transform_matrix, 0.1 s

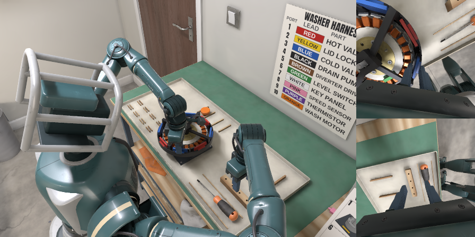R 407 -233 156, 0 1 -100, -100 -1 0, 46. L 354 46 98, 0 0 -100, -70 -71 0, 18. Base. Camera 19 -561 878, 36 65 -67, 83 -55 -7
right matrix: 0.013 -1.000 -0.003 0.407 -1.000 -0.013 0.009 -0.233 -0.009 0.003 -1.000 0.156; gripper: 0.046
left matrix: 0.714 -0.700 0.002 0.354 -0.700 -0.714 -0.001 0.046 0.002 -0.001 -1.000 0.098; gripper: 0.018
base: 0.000 0.000 0.000

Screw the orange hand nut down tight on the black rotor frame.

left matrix: 0.714 -0.701 0.001 0.355 -0.701 -0.714 -0.001 0.047 0.002 0.000 -1.000 0.112
